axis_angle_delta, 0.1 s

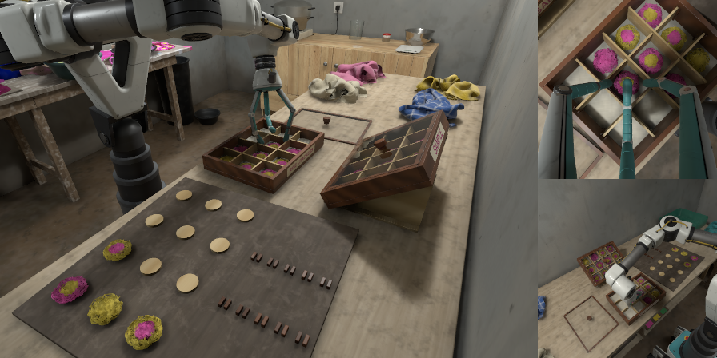R 392 233 34, 29 -27 -92, -93 -32 -20, 60, tips 0 -40 200, 34 20 200, 27 -15 166. Base. Camera 879 -474 472, -48 68 -56, 82 57 -1

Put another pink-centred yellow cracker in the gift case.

position: 0.0 -0.6 2.1; rotation: 0.65 0.76 0.01 0.3; thumb: 0.0 0.0 0.0; index: -0.1 0.0 0.0; middle: 0.0 0.0 0.0
